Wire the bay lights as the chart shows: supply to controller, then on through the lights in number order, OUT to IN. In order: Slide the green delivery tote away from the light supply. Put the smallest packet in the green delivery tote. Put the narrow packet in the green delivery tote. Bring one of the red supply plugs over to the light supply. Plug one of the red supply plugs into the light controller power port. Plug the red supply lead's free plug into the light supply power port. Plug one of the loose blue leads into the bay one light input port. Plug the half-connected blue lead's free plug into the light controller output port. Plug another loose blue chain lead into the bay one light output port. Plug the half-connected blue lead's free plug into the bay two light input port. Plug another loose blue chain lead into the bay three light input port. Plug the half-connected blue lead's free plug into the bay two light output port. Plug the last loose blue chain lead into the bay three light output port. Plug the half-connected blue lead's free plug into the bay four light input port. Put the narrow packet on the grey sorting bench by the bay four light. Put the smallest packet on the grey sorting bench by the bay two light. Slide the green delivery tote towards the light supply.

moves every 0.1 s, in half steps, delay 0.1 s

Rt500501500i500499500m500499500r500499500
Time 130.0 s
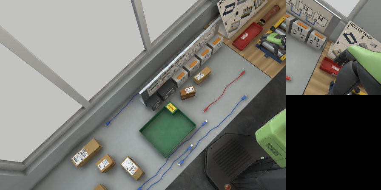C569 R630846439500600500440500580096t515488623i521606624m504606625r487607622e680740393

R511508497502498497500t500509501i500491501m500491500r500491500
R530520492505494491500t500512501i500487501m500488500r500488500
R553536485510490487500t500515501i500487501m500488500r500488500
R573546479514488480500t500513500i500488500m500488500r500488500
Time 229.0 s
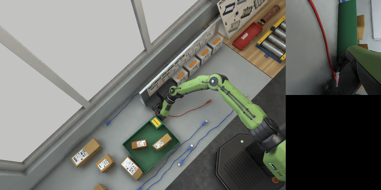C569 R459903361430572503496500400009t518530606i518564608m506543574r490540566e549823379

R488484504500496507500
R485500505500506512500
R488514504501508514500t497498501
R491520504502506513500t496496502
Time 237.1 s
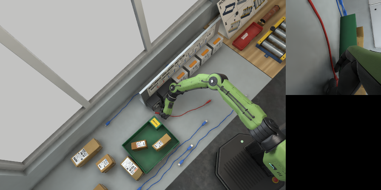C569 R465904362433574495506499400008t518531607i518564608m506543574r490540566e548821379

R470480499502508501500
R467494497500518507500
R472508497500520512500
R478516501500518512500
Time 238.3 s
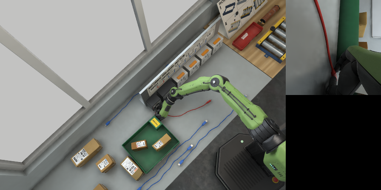C569 R457904360426567507491500400005t518534605i518563607m506543574r490540566e550828378

Ri501495500
Rt498500501i500495500
R500502507501498498500i500499500
R499490506500496493500t499499500i500497498m500500499r500500499
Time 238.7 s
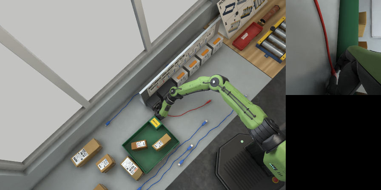C569 R457904361426567507491500400000t519536605i518560608m506543574r490540566e550827378

R499478506498494487500t499502499i501494497m500500497r500500497
R500474504498494487500t499505497i502491495
R500478504499496490500m500500497r500500497
R500486504t498506497i502490496m500500497r500500497
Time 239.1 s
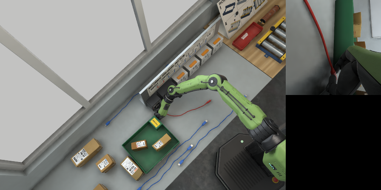C569 R457901361431572504493499400000t520537605i518560607m506543571r490540563e547822378

Rm500500497
Rm500500497r500500497
hold
Rm500500497r500501497
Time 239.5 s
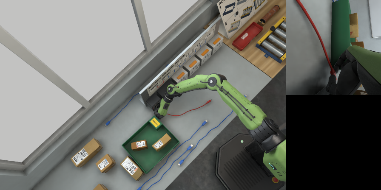C569 R457900361432573503494498400000t521537605i519559608m506543567r490540559e547821378

R500490504e498486499
R500476504m500500497r500501498e498474499
R500460504e498458499
R501448503e496448500
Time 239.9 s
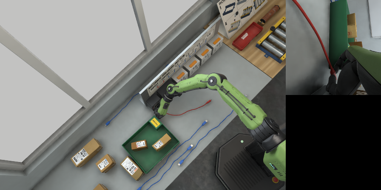C569 R457896361432573503493498400000t521537605i519559608m506543564r490541557e547817378

R501438503m500502499r500502499e492442498
R500438504e492442498
R500442504e494446499
R501446505e497448498
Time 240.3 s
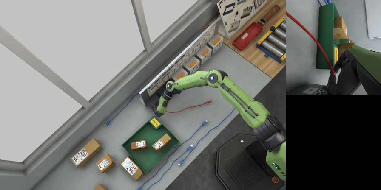C569 R457884361433574502494498400000t521537605i519559608m506545563r490543556e546806378

R501448505e497448498
R501450505e497448498
R503450502t497506496i501491495e498450499
R505454499t499505497i501494497e500452500
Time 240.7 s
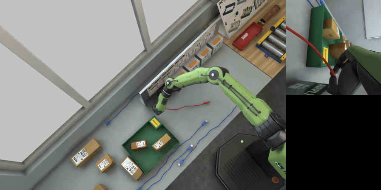C569 R456874362432574503494498400001t518536605i519559608m506545563r490543556e546796378

R505462499t499502499i500497498e503458502
R504478498e502474501
hold
Rt501504499i501495498m500500501r500500501
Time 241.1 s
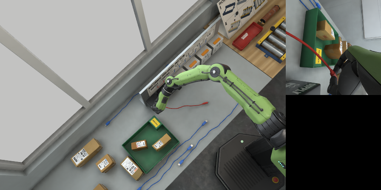C569 R457869362432573503494499400001t517536605i518559608m506545563r490543556e547790378

hold
hold
hold
R502498501
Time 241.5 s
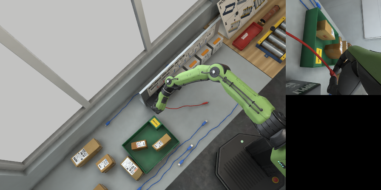C569 R457869362432573503494499400001t518536606i519558608m506545564r490543557e547791378

hold
hold
B496500500
B486500500
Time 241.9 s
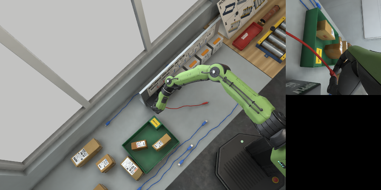C569 R457869362432573503494499400001t518536606i519558608m506545564r490543557e547791378

B477500501
R505496503500500500500 B479500502
hold
hold
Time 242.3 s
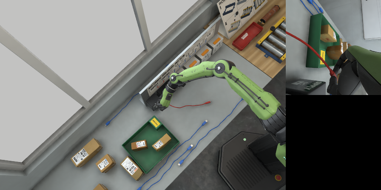C569 R464869367432573503494499400001t518536606i519558608m506545564r490543557e553790382

hold
hold
hold
hold
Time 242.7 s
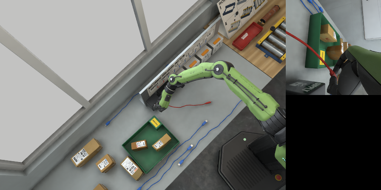C569 R462869365432574503494499400001t518536606i519558608m506545564r490543557e552790382

hold
hold
hold
hold
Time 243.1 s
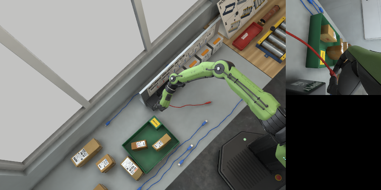C569 R463869366432574503494499400001t518536606i519558608m506545564r490543557e552790382

R505514491500506500500
R508532484502514501500
R510550476502522504500t501505498i500496498
R512554477504528505500
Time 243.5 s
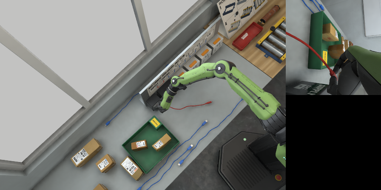C569 R464875363432573510486500401001t518536606i518558608m506545564r490543557e555794383

R513554482505532503500t501505497
R512546491505534503500t501506497i501495498
R508540498505534503500t501507496i501494497m500500499r500500499
R505536503506534501500t501506497i501495497
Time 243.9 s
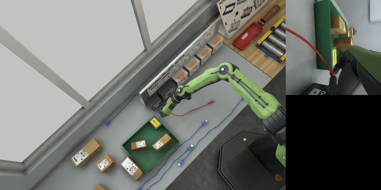C569 R466885362435571528463503407001t518536606i518559609m506545563r490543556e561804383

R506530506506530501500t501505498i501496498
R506524506504526500500t501504498
R504516505504520500500
R502510504503514499500m500500501r500500501
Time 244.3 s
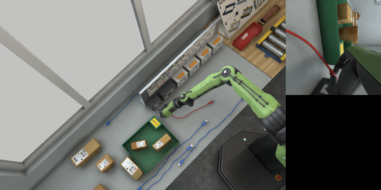C569 R468890364442569543446506416001t519536606i518559609m506545563r490543556e564811381

hold
hold
hold
R495504504495506501500
R490508508490512501500
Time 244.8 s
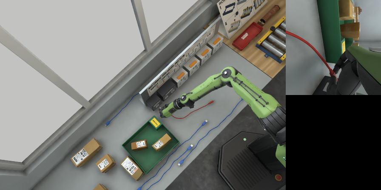C569 R468891364443569545443506418001t519536606i518559609m506545564r490543557e565813380

R487514511485518502500
R484516511482520503500
R484516511482520503500
R485512510486516503500
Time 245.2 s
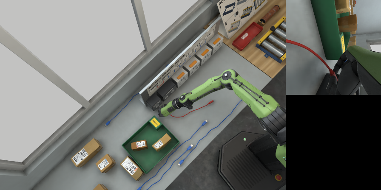C569 R465894366447573543433496426001t519536606i518559609m506545564r490543557e565819377

R489512507492512502500
R491510507496508502500
R495508504
hold
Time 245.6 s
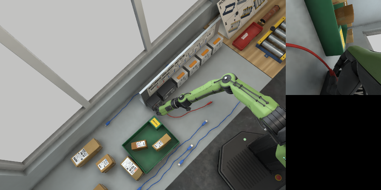C569 R463896368450575543428491431001t519536606i518559609m506545564r490543557e565822374

hold
hold
R505496503494500499500
R511494502488502497500t500505497m500500499r500500499
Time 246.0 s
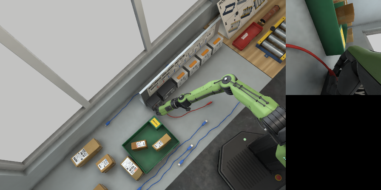C569 R463897368450575543428491432001t519536606i519559609m506545564r490543557e565822375

R509494501488502497500t501506497i501495498
hold
Ri501494497
hold
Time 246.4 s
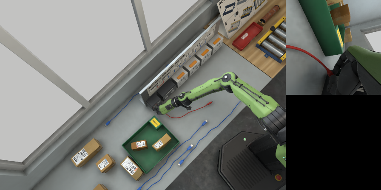C569 R465896368451578539427487433000t519538605i519558609m506545563r490543556e565820376

Rt500503499i500496498
R500500500496496502500
R499498502491492504500t498501500i500497498
R499498502486492503500t499502500i501496498
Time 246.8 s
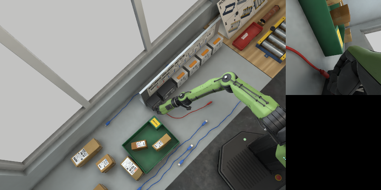C569 R464896368450578536428486432000t519540604i519555607m506545563r490543556e565820376

R499498502486492503500t498501502i500497501m500498512r500497510
R501496503486492503500t499502502
R502496501489492503500i500498501
R499496502493494503500t501502499i501497498m500501502
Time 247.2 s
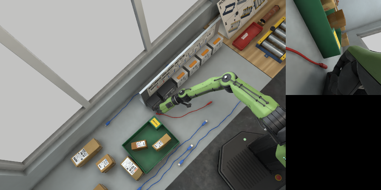C569 R464895368446580525433477430000t517541606i519553608m506543573r490540565e565819376

R498500503496498502500t501506496i502493495m500500497r500501498
R496500502t501509494i502490493r500500497
R496500502499500502500i501490494m500500497r500500497
R495500504499500502500i501491495m500500497r500500497
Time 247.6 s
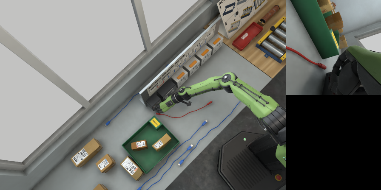C569 R464895369445580523434474429000t518542605i520552607m506543571r490540563e564820376

R497500505498500503500t501508496m500500497r500500497
R497500505m500500497r500500497
R497500505499500502500m500500497r500501497
Rm500500497r500501497
